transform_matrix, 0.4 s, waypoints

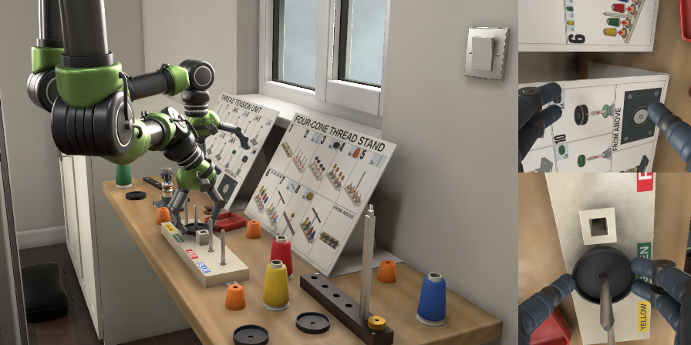R 315 91 53, -3 -1 -100, -100 -8 3, 50, tips 0 -36 145, 12 32 146, -12 32 146. L 463 301 152, 64 0 -77, -77 0 -64, 81, tips 0 50 146, 12 -48 147, -12 -48 147. Base. Camera 28 -1095 513, 33 90 -27, 94 -34 1
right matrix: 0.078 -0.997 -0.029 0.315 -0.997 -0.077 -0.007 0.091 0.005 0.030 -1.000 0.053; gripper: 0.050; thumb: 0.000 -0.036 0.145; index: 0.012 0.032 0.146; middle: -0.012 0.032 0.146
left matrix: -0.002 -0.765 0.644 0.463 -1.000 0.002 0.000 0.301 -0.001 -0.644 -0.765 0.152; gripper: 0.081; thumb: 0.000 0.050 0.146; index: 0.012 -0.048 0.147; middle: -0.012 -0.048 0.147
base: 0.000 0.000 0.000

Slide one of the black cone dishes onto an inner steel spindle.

right matrix: 0.078 -0.997 -0.027 0.315 -0.997 -0.078 -0.005 0.091 0.003 0.027 -1.000 0.043; gripper: 0.036; thumb: 0.000 -0.018 0.141; index: 0.012 0.018 0.143; middle: -0.012 0.018 0.143
left matrix: -0.002 -0.765 0.645 0.463 -1.000 0.002 -0.001 0.300 -0.001 -0.645 -0.765 0.152; index: 0.012 -0.049 0.147; middle: -0.012 -0.049 0.147
